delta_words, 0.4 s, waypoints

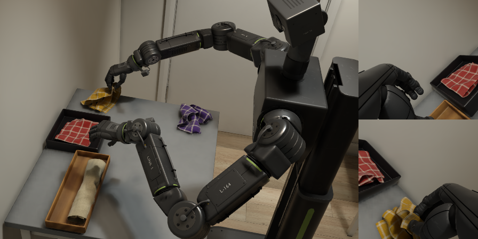R -147 1014 1409, -20 98 -7, -98 -21 -6, 0, tips 14 38 102, 18 49 105, 4 48 105, -11 44 103, -23 45 92. L -139 962 1055, -29 92 27, 86 37 -35, 36, tips 13 -15 105, 18 -63 105, 4 -64 105, -11 -64 102, -23 -65 92. Base. Camera 1111, 7 63 77, 99 -11 0

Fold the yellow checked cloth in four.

R right 19 up 41 near 15 tipaway 0t501511495i499489496m500495498r500500500l500500500 L right 0 close 1t500500500i500500500m500500500r500500500l500500500
